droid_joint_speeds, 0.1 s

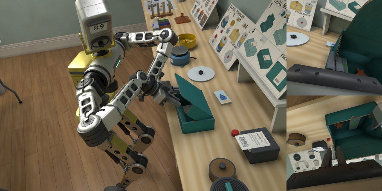R joints 107 65 -94 141 -117 70 66, 418 -168 192, 68 20 -70, -28 96 0, 16. L joints 102 -7 -127 117 -139 116 151, 429 39 97, 92 32 -24, 34 -94 5, 2. Torso joints 331. Base. Camera 548 -980 889, -26 75 -61, 97 22 -14

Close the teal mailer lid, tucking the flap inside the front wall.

[0.23, -0.77, 0.30, -0.43, 0.39, 0.33, 0.25, 0.57, 0.00, 0.01, -0.01, 0.00, -0.01, -0.02, 0.00, 1.00, 0.002, 0.000, 0.000, 0.00]
